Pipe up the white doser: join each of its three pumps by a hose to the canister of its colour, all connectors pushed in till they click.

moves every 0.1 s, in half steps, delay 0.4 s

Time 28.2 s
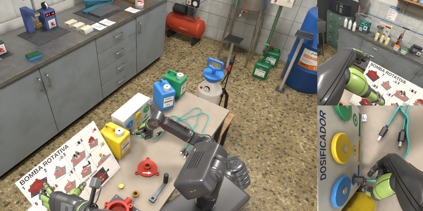C542 R479778504418557498549572549015t515526624i515568625m506543573r490540564l479539559e571762468 L429694366475551582597517519096t515512623i521394624m504394625r487393622l472396602e437723281

R521496515515468496500
R521498515515468496500
R521496515516468497500e531486506
R521498515516468497500e529486506
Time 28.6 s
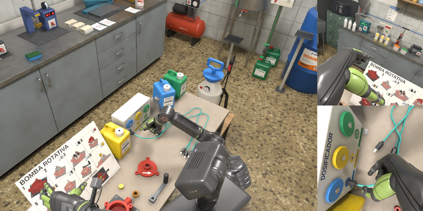C542 R490772506420560489541566564017t515524624i515570626m506543574r490540567l479539559e581760470 L430694366475551582597517519096t515512623i521394624m504394625r487393622l472396602e437723281

R521498515518468497500
R521498515518468497500
R519498515515470496500
R519498515515470496500
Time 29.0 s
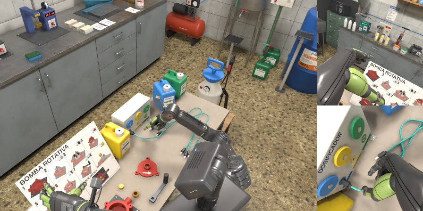C542 R494772509427564478525556579017t515525624i515570626m506543574r490540567l479539559e588757471 L430694366475551582597517519096t515512623i521394624m504394625r487393622l472396602e437723281

R518500513516468497500
R520500513516468497500
R520502513518468497500
R520502513518468497500
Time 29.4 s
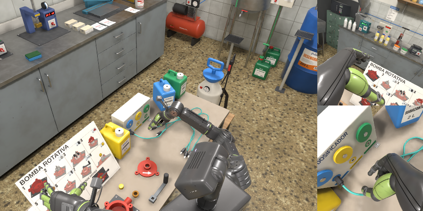C542 R499772512435570470506545589017t515525624i515570626m506543574r490540567l479539559e592755472 L430694366475551582597517519096t515512623i521394624m504394625r487393622l472396602e438723281

R520502513515468496500
R518504513515468496500
R518504513518468497500
R518506513518470497500
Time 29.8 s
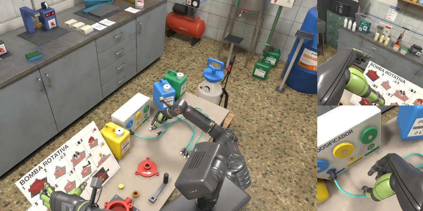C542 R503773514444575464487535593017t515525624i515570626m506543574r490540567l479539559e596754472 L430694366475551582597517519096t515512623i521394624m504394625r487393622l472396602e438723281

R520506513516470497500
R520506511515468496500
R518506511517468495500
R517508510518468497500
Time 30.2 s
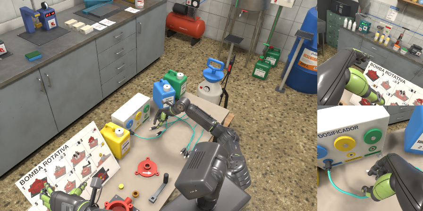C542 R508774518458582462463523590017t515525624i515570626m506543574r490540567l479539559e598753473 L430694366475551582597517519096t515512623i521394624m504394625r487393622l472396602e438723281

R517508510516470497500
R517508510513472496500
R515506508512476497500
R510506505510482497500
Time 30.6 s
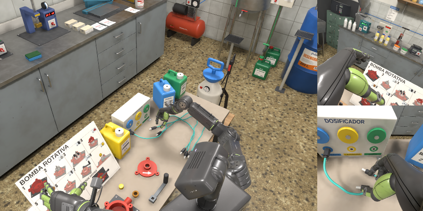C542 R512777520470588464443514581017t515525624i515570626m506543574r490540567l479539559e598752473 L430694366475551582597517519096t515512623i521394624m504394625r487393622l472396602e438723281

R507502502506490498500
hold
hold
hold
